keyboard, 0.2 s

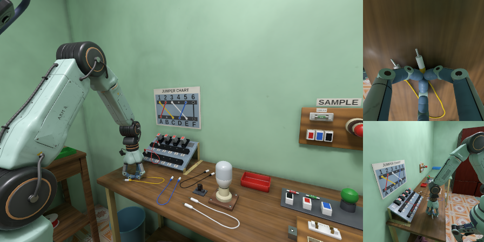R -246 418 746, 0 100 2, 89 -1 45, 3, tips 0 -9 133, 8 5 134, -9 5 133. Base. Camera 418, -1 19 98, 100 5 0

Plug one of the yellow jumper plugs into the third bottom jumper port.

> x3 thumb 0 1 0 index -2 -1 -1 middle 1 -1 0
